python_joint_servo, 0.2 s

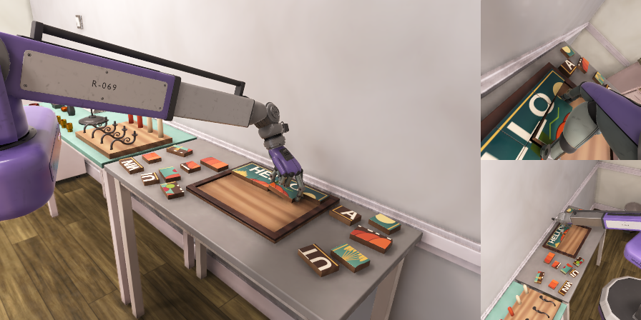R joints -21 72 228 -31 -74 98, 729 167 763, -4 13 -99, 37 -92 -13, 90, tips 15 -6 122, 23 99 120, 7 99 123, -8 28 64, -17 31 56. Torso joints 692. Base. Camera 230 -632 1258, 36 84 -40, 92 -39 2
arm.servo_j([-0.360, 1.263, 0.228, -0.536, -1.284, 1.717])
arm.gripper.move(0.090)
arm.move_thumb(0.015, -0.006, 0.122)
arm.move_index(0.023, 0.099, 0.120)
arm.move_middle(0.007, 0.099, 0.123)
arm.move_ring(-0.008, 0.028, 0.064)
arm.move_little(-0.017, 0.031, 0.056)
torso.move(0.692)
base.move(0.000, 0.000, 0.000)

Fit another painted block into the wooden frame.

arm.servo_j([-0.360, 1.262, 0.231, -0.535, -1.283, 1.717])
arm.gripper.move(0.076)
arm.move_thumb(0.015, -0.005, 0.122)
arm.move_ring(-0.008, 0.029, 0.064)
arm.move_little(-0.017, 0.031, 0.057)
